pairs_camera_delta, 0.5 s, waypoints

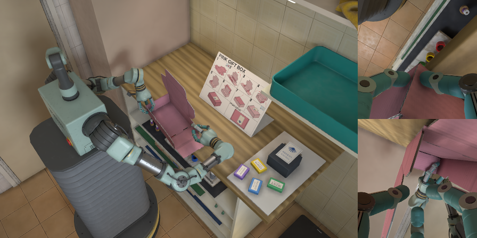R 87 47 1668, -57 -44 70, -82 39 -42, 26, tips 0 -20 147, 18 10 147, -19 11 147. L -176 -52 1858, 23 78 59, -20 -55 81, 10, tips 0 12 141, 11 -12 143, -6 -8 142. Base. Camera 2191, -5 -65 -76

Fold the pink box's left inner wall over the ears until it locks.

R: position x=-67 y=+4 z=-21 rotation rx=-13.7 ry=+5.3 rz=+8.5 grip=-19 thumb thumb_x=+0 thumb_y=+11 thumb_z=+0 index index_x=-9 index_y=-5 index_z=+0 middle middle_x=+9 middle_y=-5 middle_z=+0 | L: position x=+0 y=+3 z=+2 rotation rx=-0.3 ry=-0.1 rz=+0.0 grip=-10 thumb thumb_x=+0 thumb_y=-12 thumb_z=-5 index index_x=-18 index_y=+16 index_z=-13 middle middle_x=+14 middle_y=+13 middle_z=-12 | base forward=+0 left=+0 turn_left=+0.0
